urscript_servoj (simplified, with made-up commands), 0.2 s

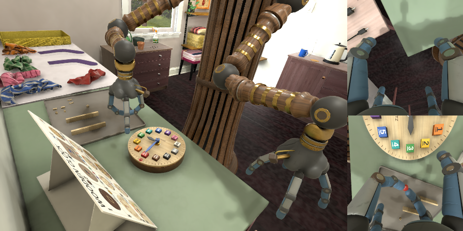R joints 54 58 -95 105 58 -94 98, 625 -225 106, 0 0 -100, 68 -73 0, 9, tips 0 -15 162, 116 0 177, 0 14 162, -116 0 177. L joints -30 45 78 98 -45 -104 33, 629 438 106, 0 0 -100, 0 -100 0, 195, tips 0 110 179, 110 0 179, 0 -110 179, -110 0 179. Torso joints 430. Base. Camera 1187 285 603, -76 -37 -54, -50 86 10
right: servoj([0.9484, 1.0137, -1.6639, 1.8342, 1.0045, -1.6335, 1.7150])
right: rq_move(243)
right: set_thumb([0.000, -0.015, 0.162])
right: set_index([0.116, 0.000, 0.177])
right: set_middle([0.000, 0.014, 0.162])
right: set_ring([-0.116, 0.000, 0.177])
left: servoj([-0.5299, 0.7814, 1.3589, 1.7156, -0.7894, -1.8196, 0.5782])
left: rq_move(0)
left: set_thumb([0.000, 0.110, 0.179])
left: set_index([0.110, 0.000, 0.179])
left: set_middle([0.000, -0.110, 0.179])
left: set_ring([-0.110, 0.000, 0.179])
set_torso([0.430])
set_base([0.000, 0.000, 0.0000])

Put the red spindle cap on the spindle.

right: servoj([0.8097, 0.9857, -1.6289, 1.7913, 0.9833, -1.6459, 1.8146])
right: rq_move(255)
right: set_thumb([0.000, -0.008, 0.157])
right: set_index([0.115, 0.000, 0.177])
right: set_middle([0.000, 0.004, 0.154])
left: servoj([-0.5302, 0.7801, 1.3608, 1.7131, -0.7874, -1.8172, 0.5790])
set_torso([0.432])
set_base([0.000, 0.000, 0.0002])
